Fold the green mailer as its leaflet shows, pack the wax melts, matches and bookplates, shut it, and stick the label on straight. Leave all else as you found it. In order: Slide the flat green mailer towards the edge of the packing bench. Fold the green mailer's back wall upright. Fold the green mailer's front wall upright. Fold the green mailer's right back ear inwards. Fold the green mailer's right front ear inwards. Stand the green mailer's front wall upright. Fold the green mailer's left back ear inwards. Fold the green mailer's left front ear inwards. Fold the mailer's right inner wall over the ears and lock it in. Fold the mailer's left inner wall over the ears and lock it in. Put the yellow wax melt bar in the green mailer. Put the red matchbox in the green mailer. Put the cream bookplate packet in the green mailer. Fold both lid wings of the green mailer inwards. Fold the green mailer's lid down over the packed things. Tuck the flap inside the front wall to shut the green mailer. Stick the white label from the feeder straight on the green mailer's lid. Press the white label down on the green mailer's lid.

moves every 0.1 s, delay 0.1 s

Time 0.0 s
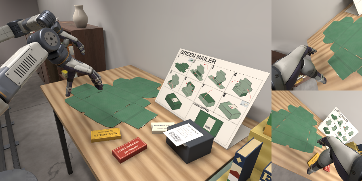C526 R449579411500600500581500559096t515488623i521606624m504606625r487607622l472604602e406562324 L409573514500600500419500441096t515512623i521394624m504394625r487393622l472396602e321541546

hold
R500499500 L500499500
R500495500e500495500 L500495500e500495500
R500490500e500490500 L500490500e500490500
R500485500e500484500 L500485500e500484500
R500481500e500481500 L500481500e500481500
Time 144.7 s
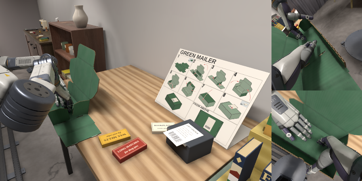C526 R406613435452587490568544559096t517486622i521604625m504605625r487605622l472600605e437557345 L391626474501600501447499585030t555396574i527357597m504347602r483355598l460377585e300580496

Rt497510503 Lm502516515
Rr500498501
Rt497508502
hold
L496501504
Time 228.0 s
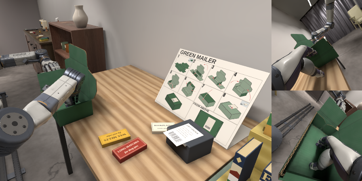C526 R422620441501600502447499585070t515504624i521589625m504589626r487590622l473590609e421574342 L382602492540577449453564560069t515490627i521408628m504404626r488402622l472402606e284579496

L515494483497500498500t500494498i500505499m500504500r500504500l500504502
Rm499507501 L516495481497500498500t499518498i500497497m500505499r500507500l501506502
L517497480t499520499i500496498m500506500r500507500l501506502
L518498479498500499500m500505500
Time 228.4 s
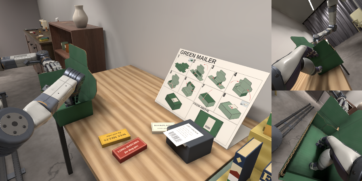C526 R422620441501600502447499585070t515504624i521589625m504589626r487590622l473590609e421574342 L388599485543572446456569557049t516478625i521417627m504411625r488407622l472406608e287581493

L518499479t500504499i500501500m500505500r500504500l500503501
L519500479m500501500
Rt500501500 L518502480501500501500
L517505481504500503500i500497500m500498500
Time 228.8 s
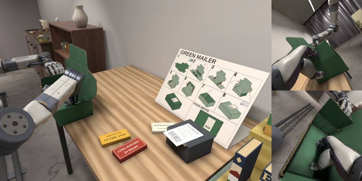C526 R422620441501600501447499585070t515504624i521589625m504589625r487590622l473590609e421574342 L394598476543571445456570556060t515492624i521417626m504416625r488413622l473412609e291583490

L514507483507500505500i500496500
L511508487510500507500i500496499
L509510490512500510500
L507511493514500512500i501500500m500498501
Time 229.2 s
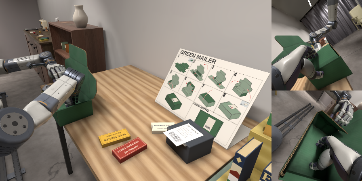C526 R422620441501600501447499585070t515504624i521589625m504590625r487590622l473590609e421574342 L400600470539578451452563562062t515492624i521414625m504416625r488414622l473412609e295584490

Rm500507502 L506511495515500512500t500499500i500502500m500500501r500501500l500501500
L505511496516500512500
L504512497516500512500t500497500r500504500l500504500
L503513498515500512500t501484499i500507500m500504499r500506500l500506500
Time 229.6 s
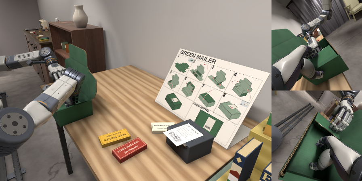C526 R422620441501600501447499585070t515504624i521589625m504590625r487590622l473590609e421574342 L401604468525591468444541572062t515492624i521415625m504415625r488414622l473413609e299580495

L502513500514500512500t501482499i500509500
L502512500514500511500t501486499m500505499r500505500l500504500
L502512499514500511500t500492500i500505500m500504500
Rm499507502 L502512499514500511500
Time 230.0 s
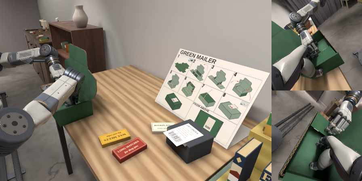C526 R422620441501600501447499585070t515505624i521589625m504589625r487590622l473590609e421574342 L401609468509599488439515578049t515483624i521420625m504418625r488420622l473419609e305577498

L501512500512500510500t500494500
L500511501508500507500t501490499i500507500m500505500r500504500l500504500
L499508503t501488498i500506499r500505500l500505500
L498506505498501499500t501487498i499506500m500505500r500505500l500505500
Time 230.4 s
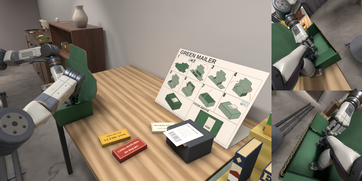C526 R422620441501600501447499585070t515505624i521589625m504590625r487590622l473590609e421574342 L401611469497600505438494578042t515480624i521425625m504421625r488423622l473421609e311575500

Rt500499500 L497504506494501496500t501487498i499507499m500504500r500504500l500504500
L496503506491500494500t501487498i499509499m500505499r500503500
L496503506490500493500t501488498i500512498m500507499r500504499l500503500
L496502507490500493500t501488497i500513497m500507498r500505499l500503500
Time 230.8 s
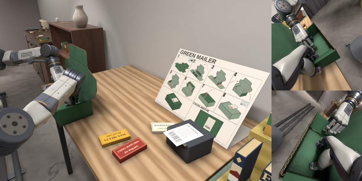C526 R422620441501600501447499585070t515505624i521589625m504590625r487590622l473590609e421574342 L399612470501600500439500579031t515472623i521427625m504426625r488428622l473427609e308575500

L497501506490500493500t501489498i500513497m500507499l500503500
L497501505490500494500t501490498i500513497m500507499r500504500l500503500
L498500505492500494500t501490498i500512497m500506499l500503500
L499500503495500496500t502489497i500513496m500506498r500504500l500504500
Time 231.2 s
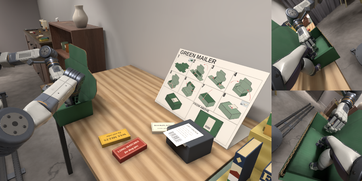C526 R422620441501600501447499585070t515505624i521589625m504589625r487590622l473590609e421574342 L398612472510599488439516578017t515465621i521433625m504432624r488432621l472430609e301577499

L500500502496500498500t502487496i499514496m500507498r500504499l500504500
Rm500506502 L500499502496500497500t502486496i499516496m500508498
L500498502494500496500t502485495i499516495r500505499
L500498502493500495500t503483494i499517494m501509497l500502500
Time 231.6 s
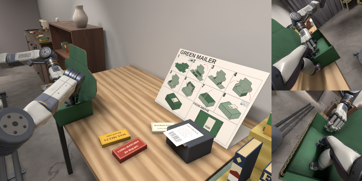C526 R422620441501600501447499585070t515504624i521589625m504590625r487590622l473590609e421574342 L398612472514597482440523577014t515464622i521434625m504434625r488434622l472435610e299578498

L500498502494500495500t503481493i499518493m501510496l500503500
Lt503480492r500505498l501503499
Lt503479492i500516494l501504499
Lm500506498r500503499
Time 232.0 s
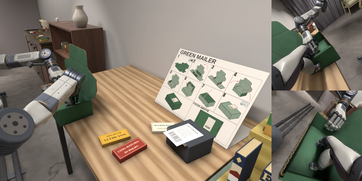C526 R422620441501600502447499585071t515504624i521589625m504590625r487590622l473590609e421574342 L397612472519595475442531575008t515462622i520439624m504439624r487437621l472436610e297579497

Rm499506502 Li500512496
Lt503480492
L502498500502500502500
Rt500501500 L503499499507500506500r500502500
L504501498511500509500
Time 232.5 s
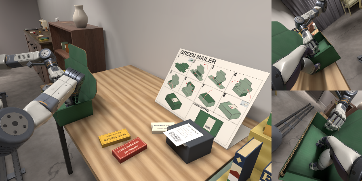C526 R422620441501600502447499585071t515504624i521589625m504590625r487590622l473590609e421574342 L397611473519595476442530575005t515461622i521442624m504441623r487439621l472437609e297579497

Rm499505501 L504502497512499510500t503479491i500514494m500506498
R501496498 L503503498512499510500r501502499l500501500
R502477497 L503504498512500510500m500505499r501502499
R503460498m500502501 L502504499510500507500t502478491i498513495
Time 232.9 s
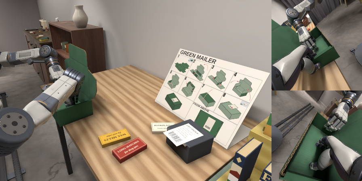C526 R422619440501600501447500585071t515504624i521589625m503592626r487590622l473590609e421574342 L398612472507599491439511578004t515461622i522442624m504442623r488441621l473439609e302576500

R504452497m500496499 L500504500505500504500r500501500l500501500
R504455494499501500500m501495499
R508459491500503500500
R512469483500505501500
